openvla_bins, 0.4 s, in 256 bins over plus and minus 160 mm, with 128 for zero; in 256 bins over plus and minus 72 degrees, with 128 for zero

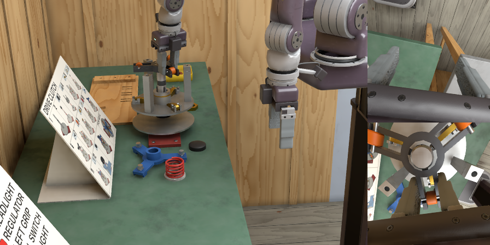R -48 -165 1863, -5 84 54, 85 -26 47, 31. L 217 23 1376, 3 91 42, 9 42 -91, 94. Base. Camera 856, -3 -91 -42

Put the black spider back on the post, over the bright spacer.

130 164 145 129 127 128 1 128 128 128 128 128 128 255 128 128 128
